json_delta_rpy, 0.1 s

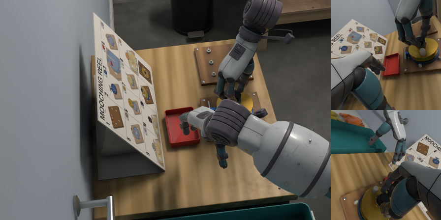R 602 361 117, -1 0 -100, 53 85 0, 25, tips 18 34 153, 35 80 155, 9 80 155. L 633 565 122, 0 0 -100, -78 63 0, 119, tips 21 14 152, 30 -129 154, 5 -130 154. Camera 399 1415 1311, 24 -60 -76, -95 -30 -6

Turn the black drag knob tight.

{"right": {"position": {"x": 0.0, "y": 0.0, "z": 2.4}, "grip": 0.22, "thumb": {"thumb_x": 0.1, "thumb_y": -1.1, "thumb_z": 0.3}, "index": {"index_x": 0.3, "index_y": 1.0, "index_z": 0.2}, "middle": {"middle_x": 0.0, "middle_y": 1.1, "middle_z": 0.3}}}
